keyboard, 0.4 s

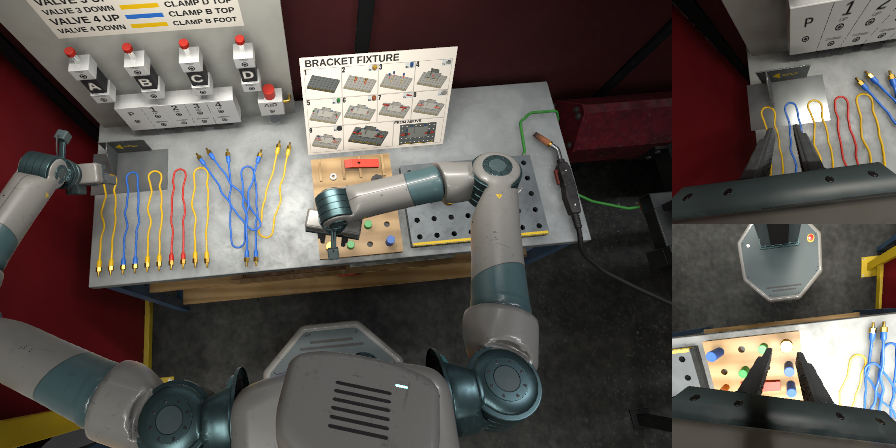R 10 1115 299, 0 100 0, -99 0 16, 44. L -611 1092 455, -3 95 31, 99 0 10, 34. Base. Camera 1199, 1 96 29, 100 -2 0

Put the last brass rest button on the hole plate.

R> a1 f24
